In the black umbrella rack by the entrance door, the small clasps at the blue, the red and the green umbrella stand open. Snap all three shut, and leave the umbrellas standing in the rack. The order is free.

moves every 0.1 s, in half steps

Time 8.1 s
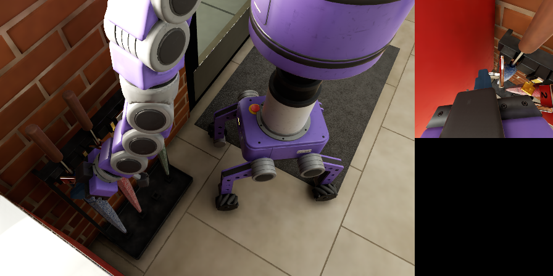C559 R424676319430570484478500597000e481574342

R496500545
R495502543
R498502533
R498500524
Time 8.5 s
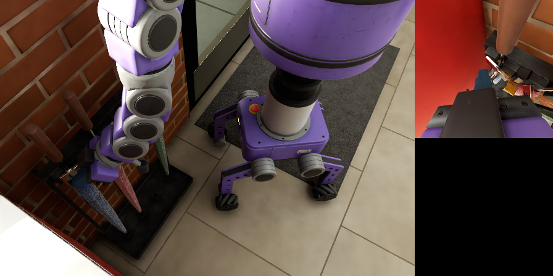C559 R423676326430570484478500598000e478573348

R498498517
R500498513
hold
R501500503
hold
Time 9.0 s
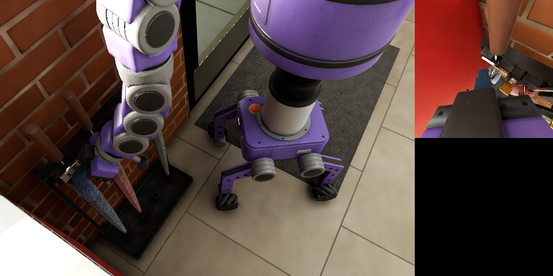C559 R423676328430570484478500598000e477573349

hold
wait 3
R504496505
hold
hold
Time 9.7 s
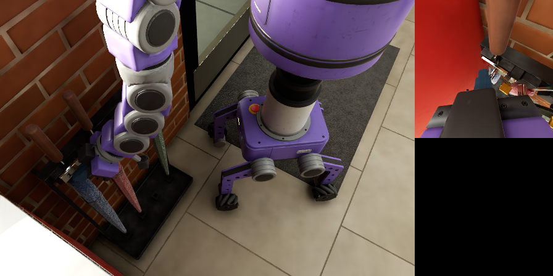C559 R423676329430570484478500598000e478572349

hold
R517500493500502500500
R534500487499504497500
R550500491500506496500
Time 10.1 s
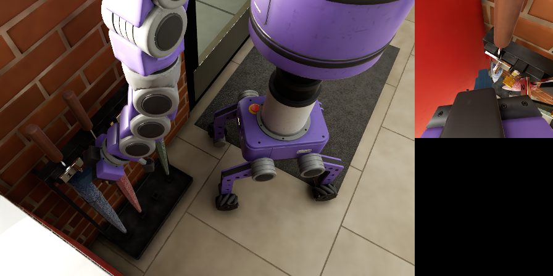C559 R428675326431570485480501598000e480572347

R558502502500508496500
R556504519503508495500
R544504533503508495500
R523502542500510496500
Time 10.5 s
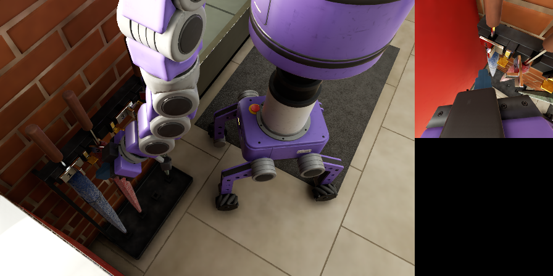C559 R437675331432573490486500599000e487569342

R508502548500510496500
R499502552
R496502550501502498500
R495500547
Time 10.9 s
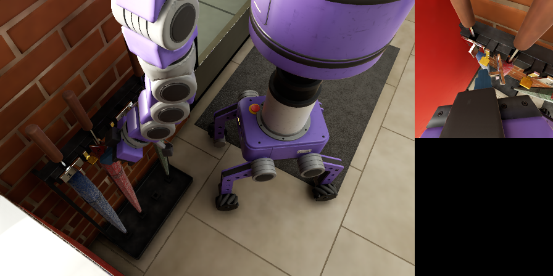C559 R437676341434574492489500599000e484568347

R495500543
R498500538
R499500531
R500500525
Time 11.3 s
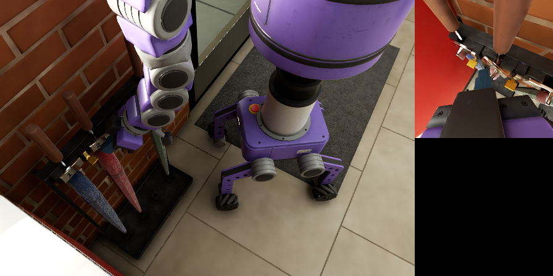C559 R437676348434574492489500599000e482568352

R499500518
R500500513
R500500509
hold
hold
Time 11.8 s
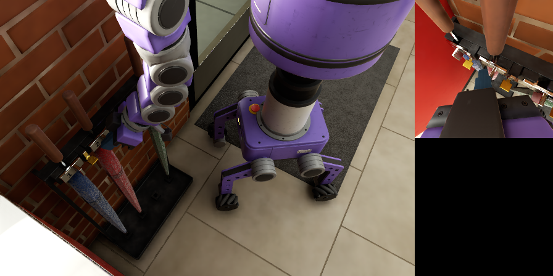C559 R436676350434574493489500599000e481568354

R517500493500502500500
R534500484501504498500
R549500486500506496500
R557500499500508496500
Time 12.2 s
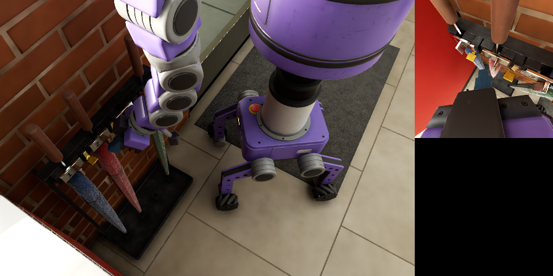C559 R443675347435576494492500600000e486568348

R558500523500510496500
R557502542501510494500
R547502555501510494500
R540502560500510496500
